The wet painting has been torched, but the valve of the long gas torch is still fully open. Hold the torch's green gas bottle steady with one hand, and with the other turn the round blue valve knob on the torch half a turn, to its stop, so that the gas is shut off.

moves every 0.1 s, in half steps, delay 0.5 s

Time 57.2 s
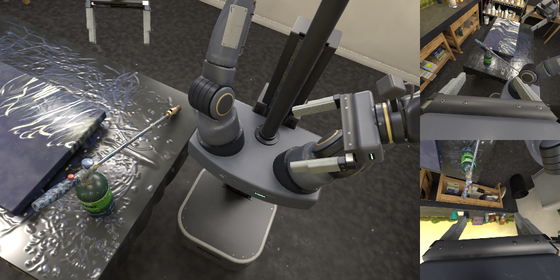C555 R461613390508565424600498509110e533588441 L550599322423562516518497598110e654586360

hold
R498508492502496508500 L492514502
R492522480505488518492 L478536507499500497500
R484538467508478532500 L462562510499498494500
R479550457511470541492 L447582515499498494500
R479554452512466547500 L440594517499498494500
R478554454512464547490 L440594517499498494500
R480554455515462546500 L437596518499498494500
R479554457516462545490 L436596517499496494500
R480552458516460545500 L436596517497496493500
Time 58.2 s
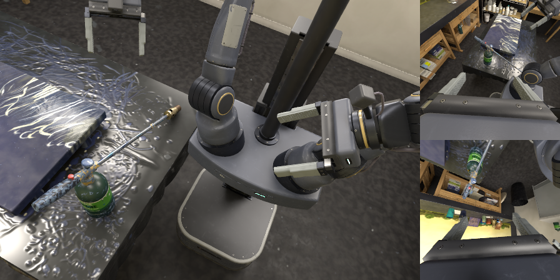C555 R459620383505570429595518525094e531588443 L542612325425564515517497599110e652584357

R481548460514458543491 L437596518
R483544464516458540500 L438592516498498496500
R484544467517458538493 L438594516499496494500
R485544468517456538500 L434594518499496494500
R484542470516454537495 L432594519499498494500
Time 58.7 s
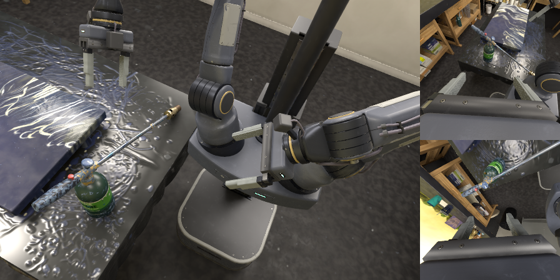C555 R453635371497579438565548559074e524588444 L525638329428569512514498599110e640580344

R487540472517454536500e463496490 L431592516498498496500e370504492
R487538472517454536500 L431594516498496496500e366508508
R490536476518452534500 L431592516498494496500e368520509
R490534479519452532500 L431590513
R490532479520452531500 L429588512499496502500
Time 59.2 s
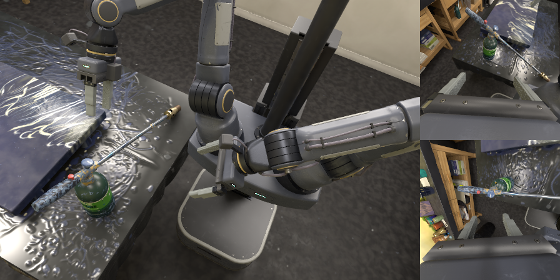C555 R448647362491585448517553583053e515587441 L508663334432572510512498599110e614579328

R491532482519450530500 L426586513499496502500
R494530484517448528500 L422582512499494509500
R495526487518450527500 L419578513500494517500
R496522488516452526500 L421570509500494524500
R497520491514454522500 L423560506501494527500
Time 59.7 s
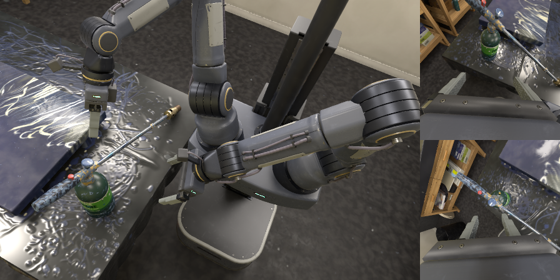C555 R445657355485589458464535586053e506585435 L489687338433574507509499600110e580586328

R499516494512462518500 L433544506500494524500
R499510497508472513500 L447530503499496516500e461564476
R501504498504484508500 L468514500
L488504499501498503500
hold
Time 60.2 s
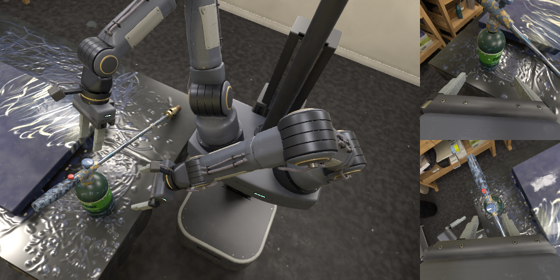C555 R442665352481591464423509563053e501583429 L467708341423563504504500600110e555606323

R503498502500500500500
hold
hold
hold
hold
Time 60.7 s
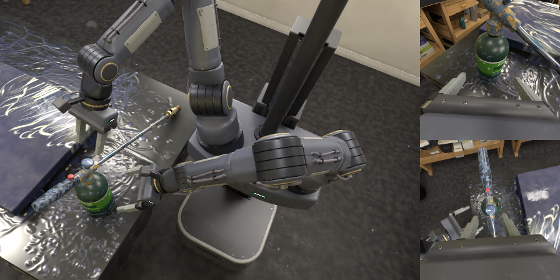C555 R442666351480592465414501552053e500583428 L459712341418558502502500600110e549615320

R506496502 L504498501
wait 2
L502498501
hold
R502500501 L499500502
R498508499 L483506503499500504500
R495518494 L465514505500498507500
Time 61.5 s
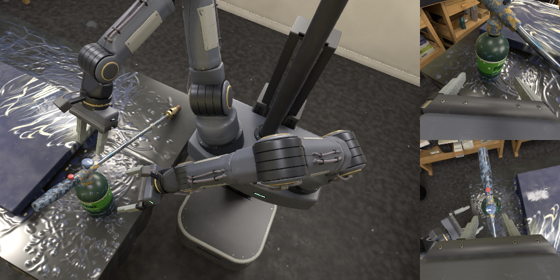C555 R442666351480592465414501551053e500583428 L460712341418558502502500600110e549615320

R492526490 L447522503499498512500
R492530490 L436528502500498514500
R493532488498500499500 L434530501502496516500e464570507
R496532488 L436528502500496514500
R496532488 L444524501
R498530489 L458518501499500504460
R498524492 L473510501501500503460
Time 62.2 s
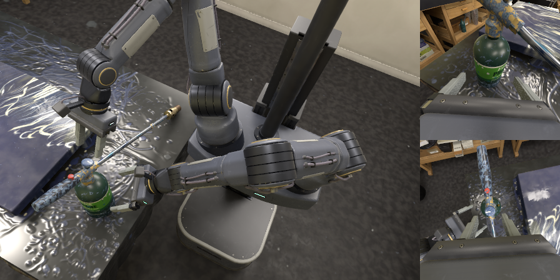C555 R440671350480592465414501551053e498582422 L450716341415553501501500600110e543626320

R499516494 L487506501499500502460
R501506498 L494500501499500502460
L500500500500500500460
R502498501 L500500500500500500490
L500500500500500500490
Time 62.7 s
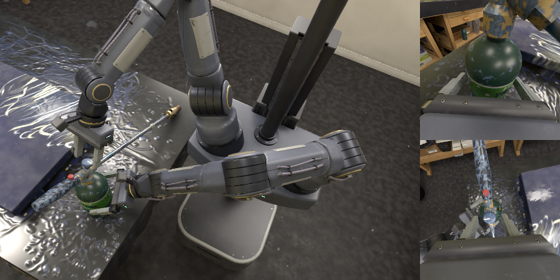C555 R439680346481592464414502551053e495580410 L435723341411546499499500600110e537639323

L500500500500498500490
hold
hold
hold
hold
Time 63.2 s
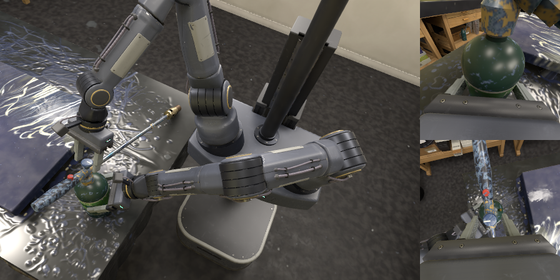C555 R438682345481591464414502551053e495580408 L434724341411545500500500600093e537640323

R503498499
R504498498500498500460
R504498498500498500460
R503498499500500500460
hold
R502498501500500500460
hold
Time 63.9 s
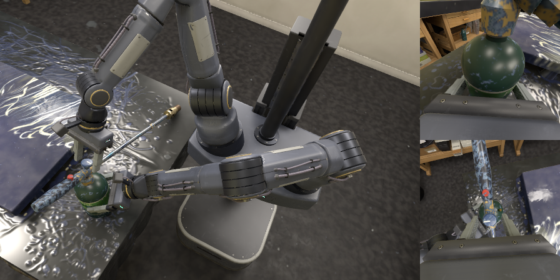C555 R438682345481592464414502551053e495580408 L434724341411545499499500600093e537640323

R504498501498502499500
R504498501496518492500
R504498501491538484500
R504498501486564474500
R504498501482586466500
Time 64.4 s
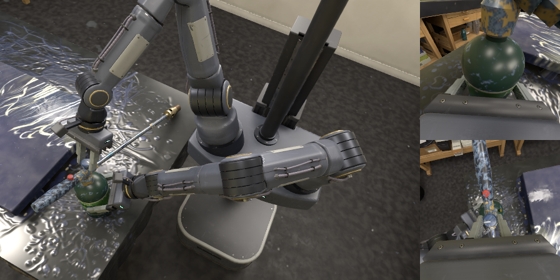C555 R438682345481592464414502551031e495580408 L434724341411545499499500600093e537640323

R504498501480596462500
R504498501479602459500
R504498501478604458500
R504498501476604460500
R504498501476604460500
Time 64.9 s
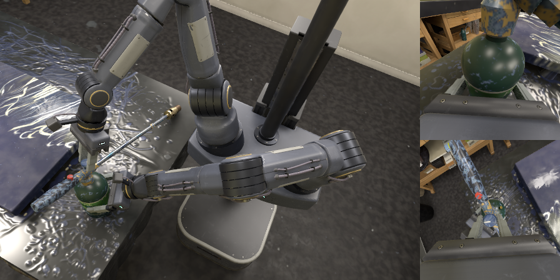C555 R438682345481592465445520581031e495580408 L434724341411545500500500600093e537640323

R506498499476604460500
R504498498478602461500
R503498499478602461500
R503498499478602461500
R504498498478602461500
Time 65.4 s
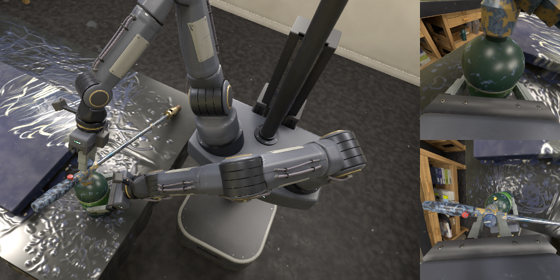C555 R438682345481592465541540582031e495580408 L434724341411545500500500600093e537640323

R504498498480594462500
R503498499482584466500
R503498499485568473500
R503498499487554479500
R503498499491540484500
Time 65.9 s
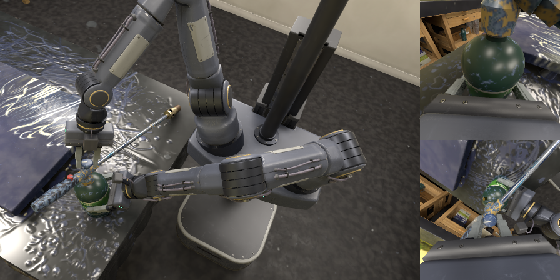C555 R438682345481592465597522506031e495580408 L434724341411545500499500600093e537640323

R503498499493530488500
R503498499496518492500
hold
hold
R504498501498502499529
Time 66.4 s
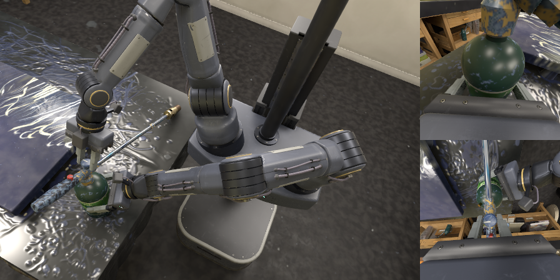C555 R438682345481592465587499450031e495580408 L434724341411545499499500600093e537640323

hold
hold
hold
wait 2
R502494501 L502500501500500500517
R505480506
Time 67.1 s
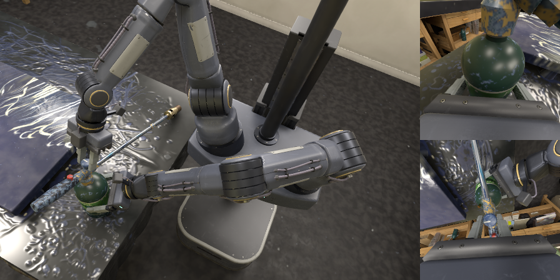C555 R438682345481592464583495444031e495580408 L434724341411545500500500600093e537640323

R509462511
R510442517492500504500
R509428516484500509500
R510422514478500511500e536522590
R508424510477500513500e544516566 L504494501
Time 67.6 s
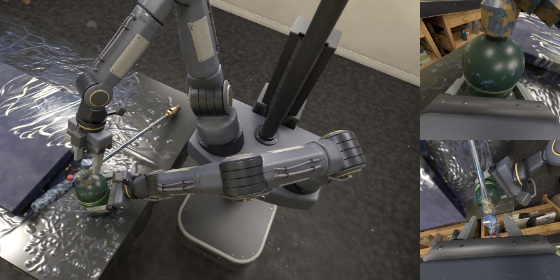C555 R438681345482592464582495444060e495580410 L434724341411545499499500600093e537640323

R507434507483500510500e540510544 L523486499
R505448506489500505500e529506525 L544476499
R505470503 L570464499500500493500
R503488502 L585456502498500484500
L583458503498500474500
